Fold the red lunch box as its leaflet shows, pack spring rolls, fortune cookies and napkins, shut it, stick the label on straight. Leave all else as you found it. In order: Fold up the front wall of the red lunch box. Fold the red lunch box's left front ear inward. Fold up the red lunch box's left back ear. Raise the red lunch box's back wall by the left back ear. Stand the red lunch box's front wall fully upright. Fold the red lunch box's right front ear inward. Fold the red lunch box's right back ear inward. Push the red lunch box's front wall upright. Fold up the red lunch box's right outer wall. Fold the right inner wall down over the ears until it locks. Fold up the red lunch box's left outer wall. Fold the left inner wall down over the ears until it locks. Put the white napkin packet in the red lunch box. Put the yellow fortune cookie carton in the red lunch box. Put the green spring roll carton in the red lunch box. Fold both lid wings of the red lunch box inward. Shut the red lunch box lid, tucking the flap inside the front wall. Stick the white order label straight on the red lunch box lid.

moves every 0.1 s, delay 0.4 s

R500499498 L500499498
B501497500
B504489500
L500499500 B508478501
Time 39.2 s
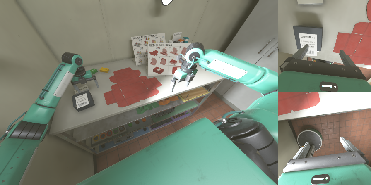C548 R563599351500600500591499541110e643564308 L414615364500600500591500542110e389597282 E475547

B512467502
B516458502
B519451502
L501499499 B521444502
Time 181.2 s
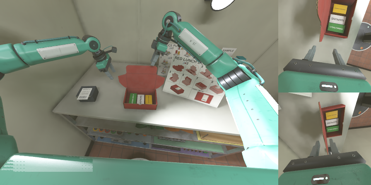C548 R523575381469595501494499400034e602560322 L458595378529595510495512401060e373538309 E503547

hold
R498506503499500500506 L507500503497500500480
R496513506 L513501508493500500500
R495517505 L519505512491500501500
R496518502 L521509512490500501500
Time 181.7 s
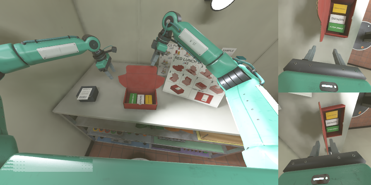C548 R523575381469595501494499400034e602561322 L458594378529595510494513401060e373538310 E503547

R496518498 L517514507493500501500
R496515497 L510519501e513507510
R496508497 L506520497
L505517497
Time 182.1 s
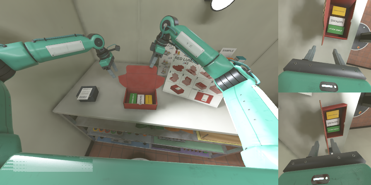C548 R521580383469595500494498400040e600564323 L464596382528596500494502400042e383539318 E503547

L503510498
hold
hold
hold
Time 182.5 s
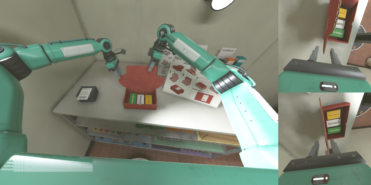C548 R520586383469595500494498400040e599566322 L468604383527596496494497400040e386542320 E503547

hold
hold
R501499499
L500498499
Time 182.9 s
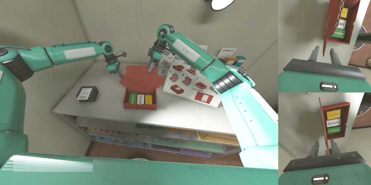C548 R520586383469595500494498400040e599566323 L469606383528596496494497400040e386543321 E503547

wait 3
R501499499500500500460 L501499499500500500460
hold
hold
R500499498
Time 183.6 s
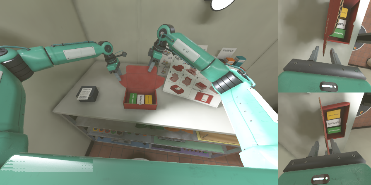C548 R520586383469595500494498400040e599566323 L469606383528596496494498400040e386543321 E503547

L500499498
hold
hold
hold
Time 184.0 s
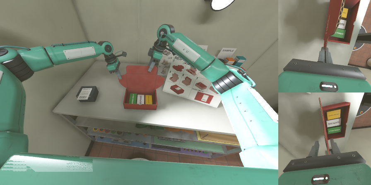C548 R520586383469595500494498400030e599566323 L469606383528596496494498400002e386543321 E503547

R501499500503501500500 L501499499
R501499500507501500500 L501499500498501500500
R501500500513502500500 L501499501496501500500
R501500501520502500500 L501499502495500500500
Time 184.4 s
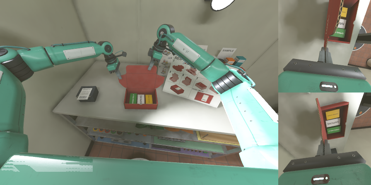C548 R520586383469595499495498400002e599566323 L469606383528596496495497400002e386543321 E503547

R501502501525501499500 L501499502495500500500
R501503501527501499500 L502499501495500500500
R501504500528502499500 L502499501494500500500
R501505498528502499500 L501499501495501500500
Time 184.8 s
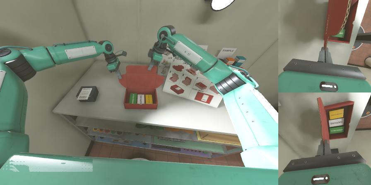C548 R520586383470595513495512401002e602567321 L469606384528596493494494400002e388543322 E503547

R501505496528502499500 L501499500496501500500
R501505495527502499500
R500505495526501499500 L501499497
R500505495525501499500
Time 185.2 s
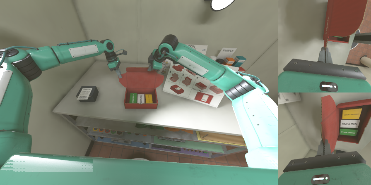C548 R520588383471583548496549413002e612570316 L469606386527595486495487401002e391545324 E503547

R500504496521501500500
R500502498515501500500
R500500499509501500500
hold
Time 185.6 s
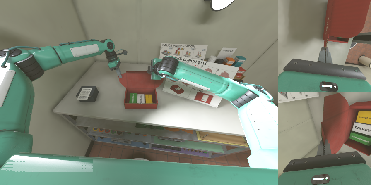C548 R520590381473559576497579438002e619577311 L469606387527595485495486401002e392545325 E503547

hold
hold
R502497500496502501538
R505495500490502501500
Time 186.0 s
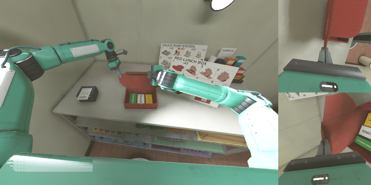C548 R520591380473544586498589454002e621583307 L469606387527595485495486401002e392545325 E503547

R509493500483501501500
R515492500477501501500
R528491499476500501500 L500499497501500500500
R540493497476500501500 L500498495504500500500
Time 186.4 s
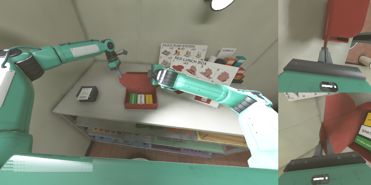C548 R520591380474548584497586450026e621582307 L469606386527595484494485401002e392545325 E503547

R543498497475500500500 L500498494505500500500
R536504498473500500500 L500499493505500499500e494496496
R525510500471500500500 L500499494505500499500e494496496
R516515500470500500500 L499499494505500499500
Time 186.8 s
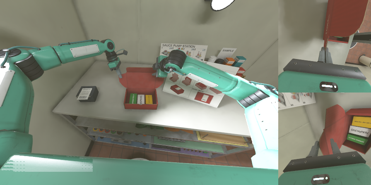C548 R530588380473572564495565425040e624574308 L469606386527595486494487401002e392545324 E503547

R510518501472501499500 L499499495504500499500
R507521500476501499500 L499499495504500500500
R501522499485500499500
R497523499
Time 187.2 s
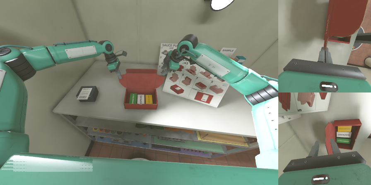C548 R543590380472591530495529405040e627569307 L469606384527596494494495400002e388543322 E503547

R495521499
R495518499
R497510499
R499502499
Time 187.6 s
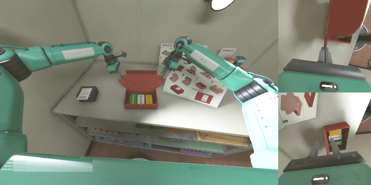C548 R545600380472596501495500400040e620569311 L469606382527596498494500400002e385542320 E503547

hold
hold
hold
hold
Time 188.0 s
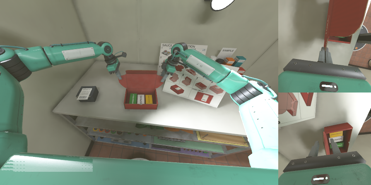C548 R544606381473596502494500400040e619573311 L469606382527596498495500400002e385542320 E503547

hold
hold
L499500499
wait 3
R500499499500500500460
hold
hold
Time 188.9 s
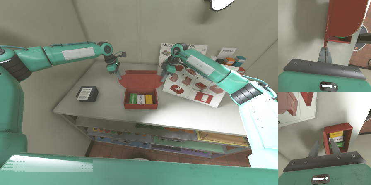C548 R544606381473596502494501400040e619573312 L469606382528596498494500400002e385543320 E503547

hold
R500499499500503500500 L500500498500498500500
R500499498500508500500 L500500496500494500500
R500499496501514500500 L501500493500488500500
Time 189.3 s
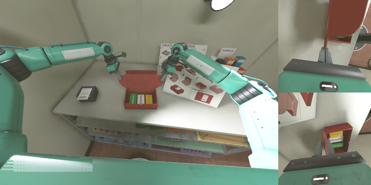C548 R544606381473596502494501400006e619573312 L469606382528596498494500400002e385543320 E503547

R501499493501520500500 L501500490500481500500
R500499491501525500500 L502500488500477500500e495492495
R499499491501527501500 L503500488500475500500e496490495
R497499490501528501500 L503500489501474500500e499491497
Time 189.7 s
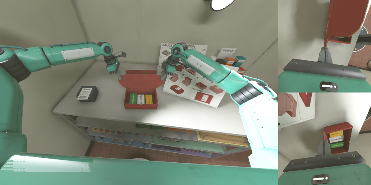C548 R544606380473596503489500401002e619573311 L469606382528596500499500400002e384542320 E503547

R496499490502528501500 L503500489501473500500e499491497
R495499490503528501500 L504500489502473499500e502491499
R494500490503528501500 L504501490502473499500e505491501
R494500490504527502500 L505501490502474499500e506491502
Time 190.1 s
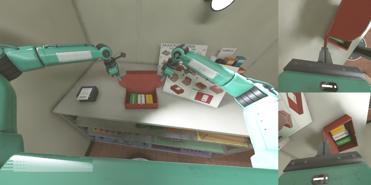C548 R543606377475596513456501410002e623574309 L469606378527596510531501405002e381539317 E503547

R493501490504527502500 L506501490502474499500
R493501491505528503500 L506501490503473499500
R492502491507527504500 L506502490504473498500
R492503490509527504500 L506502490505474497500
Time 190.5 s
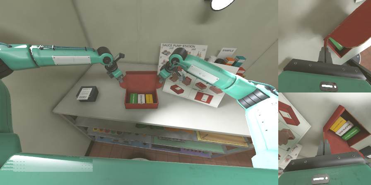C548 R541607374483595526423504436002e624574307 L471606374522595523565503424002e381534315 E503547

R492503490510526505500 L506503490505474497500e516496509
R493505490512525505500 L507504490506474496500e517497510
R494509488514523506500 L507505491506475495500e517502511
R496516484519516505500 L505506490509477495500
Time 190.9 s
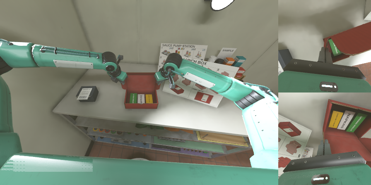C548 R537608370492592538404504471002e622577308 L474607370513592536589505455002e384531316 E503547

R499526479523507502500 L503509487512482495500
R502531479520500500500 L501513485516488496500
R502530483512497498500 L498517485518492498500
R502525490503498498500 L497520487518496500500e516524513
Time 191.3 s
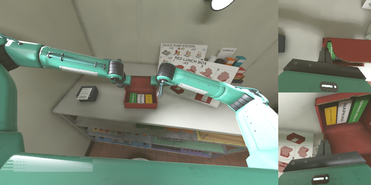C548 R533610365504582556401498510002e618584309 L478609366503585553600500494002e392531321 E503547

L496520490518499502500e519525513
L497516493517500503500e519524512
R503506499 L498510495515500502500e513522509
L499507495510500501500e506521505
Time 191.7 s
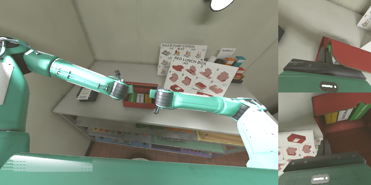C547 R533617359504561579401495509002e622592305 L479614361501566575600493505002e395537326 E503547

Le500515501
hold
L498502499
hold
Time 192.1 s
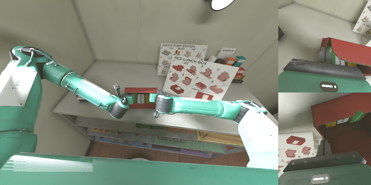C548 R533621358502560580400495506002e622593302 L479620357501547588600495502002e402546330 E503547

R502501499497502500540
R502501500497502500540
R501500499497501500538
R500499499
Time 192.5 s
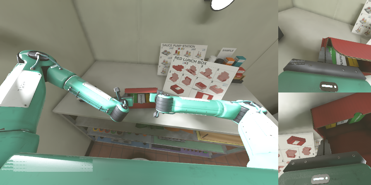C548 R533621358503561579400496507002e622593303 L479621357501544590600495501002e402549330 E503547

hold
hold
R500496495
R501490487499499500500
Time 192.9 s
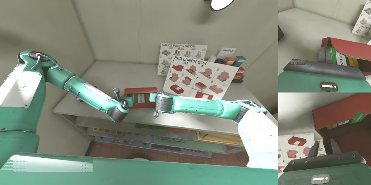C548 R533621358504562578400496508050e622593303 L478621357500543590600495502002e402550330 E503547

R510485484498497500500
R525482487496495499500e530479483
R537481492495493496500e539470476 L500501499
R540481498493489492500
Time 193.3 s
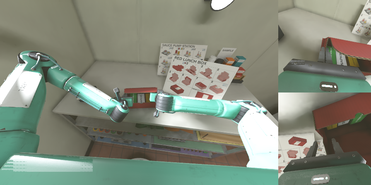C548 R533621357504563578400496509051e622593303 L478621357500543590600495502002e402550330 E503547

R530482501492484488500
R512482502492478484500
R497484501491475482500
R490485501491474481500
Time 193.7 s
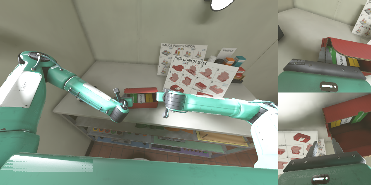C548 R543614352500567574400499501051e633585296 L478621357501543590600495502002e402550330 E503547

R488485501491473480500
R489485501491473480500
R488485501491474481500
R487486502491474482500e482476520
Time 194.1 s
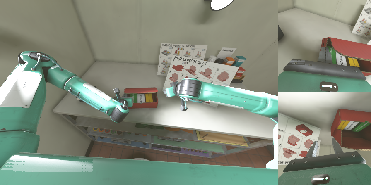C548 R549605353494578563408521466051e640569293 L478621357500543590600495502002e402550330 E503547

R480488504490473483500
R471492507488473486500
R462498509486474488500
R455501512485475491500
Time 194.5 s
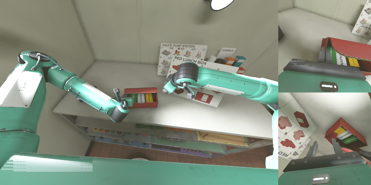C548 R545599354496587548438536430051e633559302 L478621357500543590600495502002e402550330 E503547

R456505511486479493500
R464509508487483495500
R477512504490488497500
R491514500494495499500
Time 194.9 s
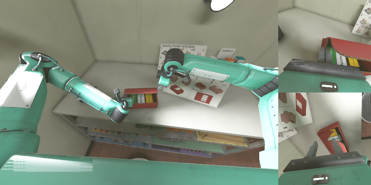C548 R533598357498595532474530408051e622555312 L478622357500543590600495502002e402551330 E503547

R499511498497499500500
R501506498
hold
hold
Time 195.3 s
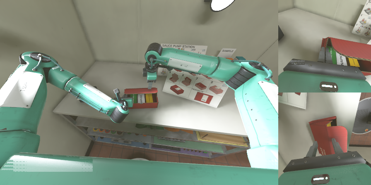C548 R518601361500599512501512401051e605555321 L479622356501543590600495502002e403551330 E503547

L500500499499500499540
L500500499499500499540
L500500499499500499540
L500499499499500500540
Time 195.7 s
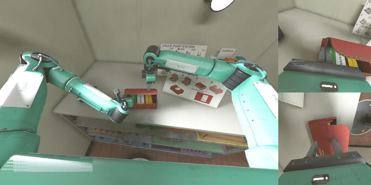C548 R518604361500600509502509400051e603557322 L478622357500543590600495502002e402551330 E503547

L500499499499500500528
hold
hold
hold
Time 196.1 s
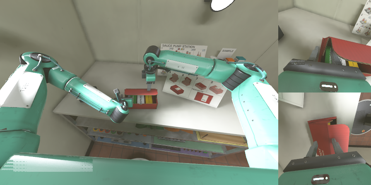C548 R518605360500600509502509400051e604557322 L478622356501543590600495502042e402551330 E503547

L500498498
L501494490500498500500
L499489481499497500500
L487484478497497500500e489489495
L472480482494499502500
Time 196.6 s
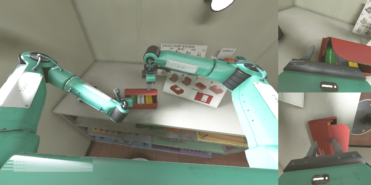C548 R518605360500600509502509400051e604557322 L478622357501544590600495502070e402551330 E503547

L458482494488501503500
L453487508482503503500
L465497525475503502500e446480456
L483504539470501501500e474486476
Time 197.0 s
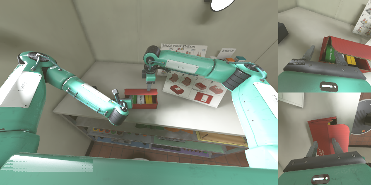C548 R518604360500600509502509400051e603557321 L476618350498546589600495505070e400549329 E503547

R501502498502500500500 L496507546467500499500e502486497
R501504495506500501500 L504508546466500499500
R500506493509500501500 L516510541466500499500
R501498499499500500500 L502499497500501500500
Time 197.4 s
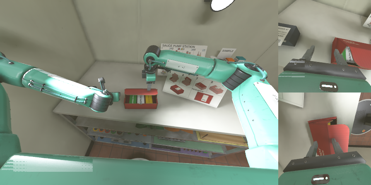C548 R518604361500600509502509400050e604557322 L459613354498567574600501502070e377538313 E503547

hold
hold
hold
hold
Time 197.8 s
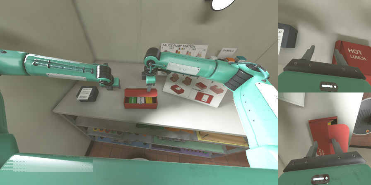C548 R518605359499599517502517401051e606557321 L458615367498588547600501502070e377533312 E503547

hold
Le498509501
Le495521501
R501500499 Le494528501
L501500498e494531501
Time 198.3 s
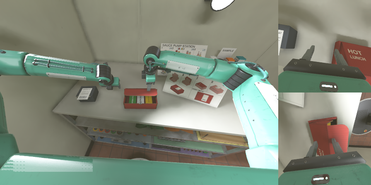C548 R518604360500599512501512401050e604557321 L458615369499588547600501502070e377533312 E503547

Le494530500
Le497525500
hold
hold
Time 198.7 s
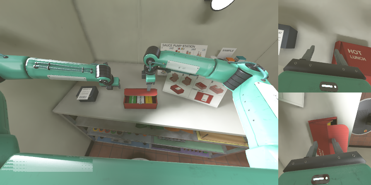C548 R518604360500599512502512401051e604557321 L457615369498588547600501502070e375540312 E503547

hold
hold
L502502506496500500500
L503505514491500500500
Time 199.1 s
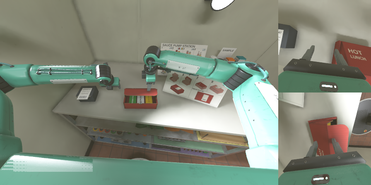C548 R518604360500599512502512401051e604557321 L458615368498588547600501502070e373549311 E503547

R501500499 L504509522485501500500
L505511527482502500500
L509512529480501499500
L514513528479501499500
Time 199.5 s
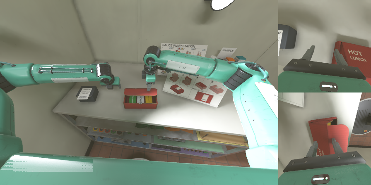C548 R518604360500599512501512401051e604557322 L458616371498590544600501502070e373549312 E503547

L524512523481501500500
R501500499501500500500 L533511517482501500500
R499502496503501500500 L540510511483500500500
R498504494505502500500 L543509508485500500500
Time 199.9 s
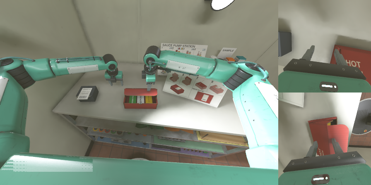C548 R518604360500599512501512401051e604557321 L461621382499599516600501500070e383551320 E503547

R497506493508502500500 L544509504487500501500e563513517
R498507494510501501500 L544509502489500501500e563512512
R499508495511501501500 L543510498492500500500e556513507
R499508495511501500500 L541511494494500500500
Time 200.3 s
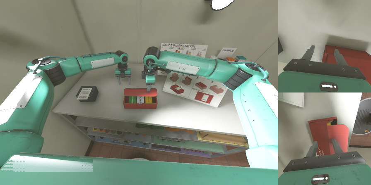C548 R517604359500599514500514401051e604557321 L475626389500599488600500499070e405557331 E503547

R499506496509500500500 L533509491496500500500
R499504498507500500500 L522507489498500500500
R500503499 L510504488
R499501499 L503502488
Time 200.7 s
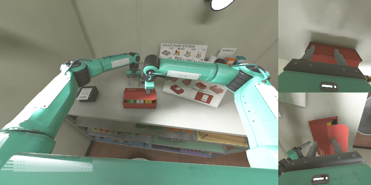C548 R516608357500596529499529404051e606558320 L494632390499596473600501499070e430563336 E503547

L499500492
L499500495499500500500
hold
L500499497
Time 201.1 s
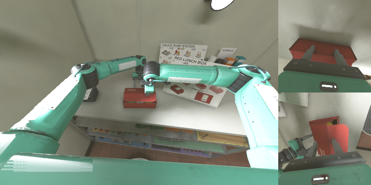C548 R516610356500593536499536407051e606559320 L503635386499595470600501499070e439566337 E503547

R500500500500500500540
R500500499498500500540 L500500499499501497500
R500499497494500500539 L501500501499501494500
R500499495490500500500 L503501503498500490500
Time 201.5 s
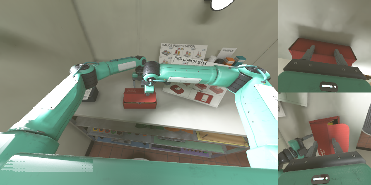C548 R516610356500593536499536407051e606559320 L503635385499595469600501500070e438566336 E503547

R500499492486500500500 L505501504497500487500
R500502487485500500500 L504501501498500487500
R500506483486500500500 L503501498498500487500e490508498
R500510484490500500500 L502500497499500490500
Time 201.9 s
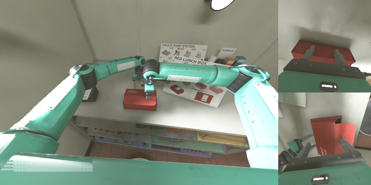C548 R516610355500596529498529404100e606559320 L504635385505595468600495499070e437567336 E503547

R500513488494500500500 L501500496499500493500
R500515494
R500513498
R500507500
